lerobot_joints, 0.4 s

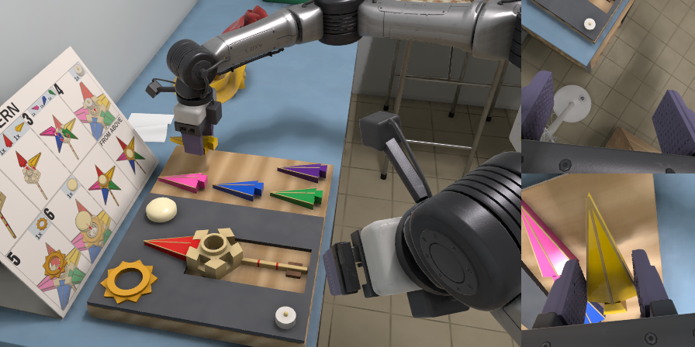R joints 83 33 -89 69 -95 86 52, 649 -250 94, 0 -1 -100, -28 -96 1, 44. L joints 80 75 -49 123 -60 85 -22, 391 290 349, 14 -56 -82, -97 -25 0, 94. Torso joints 298. Base. Camera 500 608 713, 2 -77 -63, -100 -3 0
{"right_j1.pos": 82.8, "right_j2.pos": 33.3, "right_j3.pos": -88.6, "right_j4.pos": 69.1, "right_j5.pos": -95.0, "right_j6.pos": 85.6, "right_j7.pos": 52.0, "right_grip.pos": 47, "left_j1.pos": 79.7, "left_j2.pos": 74.7, "left_j3.pos": -49.1, "left_j4.pos": 122.8, "left_j5.pos": -60.4, "left_j6.pos": 85.0, "left_j7.pos": -22.0, "left_grip.pos": 100, "t1.pos": 297.6, "forward.pos": 0.0, "left.pos": 0.0, "turn_left.pos": 0.0}

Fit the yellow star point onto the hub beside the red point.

{"right_j1.pos": 82.9, "right_j2.pos": 24.7, "right_j3.pos": -88.6, "right_j4.pos": 71.3, "right_j5.pos": -95.3, "right_j6.pos": 90.7, "right_j7.pos": 94.3, "right_grip.pos": 36, "left_j1.pos": 79.7, "left_j2.pos": 74.7, "left_j3.pos": -49.1, "left_j4.pos": 122.9, "left_j5.pos": -60.4, "left_j6.pos": 85.0, "left_j7.pos": -21.9, "left_grip.pos": 100, "t1.pos": 297.5, "forward.pos": -0.1, "left.pos": -0.1, "turn_left.pos": 0.0}
